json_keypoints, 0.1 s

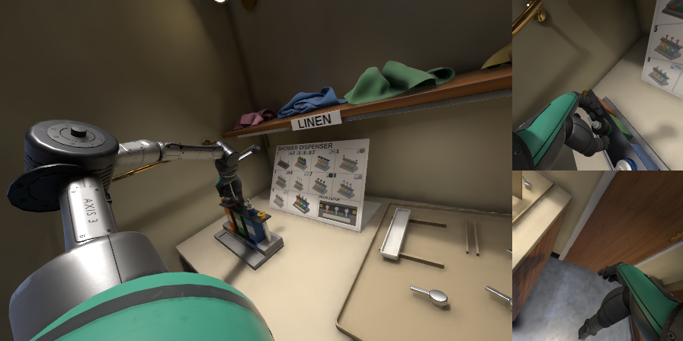R 448 -217 94, 0 0 -100, 100 1 0, 96, tips 15 -12 123, 21 106 124, 4 106 125, -13 107 122, -28 104 102. L 307 735 162, 1 -1 -100, 6 -100 1, 40, tips 15 -19 124, 24 -74 126, 6 -74 125, -10 -40 65, -22 -39 59. Base. Head 67 9. Camera 176 85 439, 32 91 -27, 88 -39 -27
{"right": {"points": [447.9, -217.1, 213.5, 389.9, -217.6, 93.5, 505.9, -216.6, 93.5], "thumb": [15.0, -12.0, 123.1], "index": [21.1, 105.6, 124.2], "middle": [4.0, 106.3, 125.3], "ring": [-12.5, 106.7, 121.6], "little": [-28.1, 104.4, 102.2]}, "left": {"points": [305.6, 736.8, 281.5, 309.1, 705.5, 161.9, 305.4, 765.4, 161.2], "thumb": [15.1, -19.3, 124.5], "index": [24.0, -74.4, 125.7], "middle": [6.2, -74.2, 125.2], "ring": [-10.2, -40.3, 65.4], "little": [-21.7, -39.2, 59.4]}, "base": [0.0, 0.0, 0.000], "head": [1.169, 0.166]}

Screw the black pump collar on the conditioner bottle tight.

{"right": {"points": [448.1, -217.1, 213.5, 390.0, -217.5, 93.5, 506.0, -216.5, 93.5]}, "left": {"points": [305.5, 736.8, 280.2, 324.2, 710.2, 160.8, 290.7, 760.7, 159.6], "thumb": [14.7, -19.3, 124.3], "index": [24.0, -74.6, 125.7], "middle": [6.2, -74.3, 125.2], "ring": [-10.2, -40.3, 65.7], "little": [-21.4, -39.3, 59.5]}, "base": [0.0, 0.2, 0.000], "head": [1.168, 0.166]}
